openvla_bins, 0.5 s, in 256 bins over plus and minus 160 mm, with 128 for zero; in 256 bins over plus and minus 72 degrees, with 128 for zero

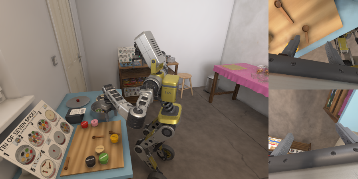R 42 -251 1508, 3 90 44, -81 28 -52, 110. L -153 187 961, 3 90 44, 61 -37 70, 66. Base. Camera 1508, -4 -90 -43

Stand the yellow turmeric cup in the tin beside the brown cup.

128 128 128 128 128 128 255 145 170 62 128 134 131 154 128 128 128
